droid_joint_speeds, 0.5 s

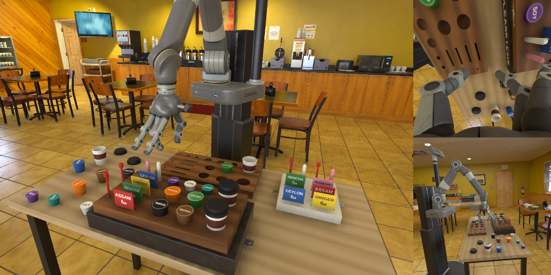R joints -29 28 -11 119 -1 40 -3, 499 154 157, 0 0 -100, 100 7 0, 58, tips 0 -42 176, 30 123 159, 0 40 178, -30 123 159. Torso joints 847. Base. Camera 1004 790 478, -70 -62 -36, -67 74 1

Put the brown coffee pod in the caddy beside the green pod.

[0.34, 0.43, -0.17, -0.51, 0.23, 0.15, 0.01, 0.61, 0.000, 0.000, 0.000, 0.000, 0.000, 0.000, 0.000, 0.000, 0.000, 0.000, 0.000, 0.000, 0.000, 0.000, 0.000, 0.000]
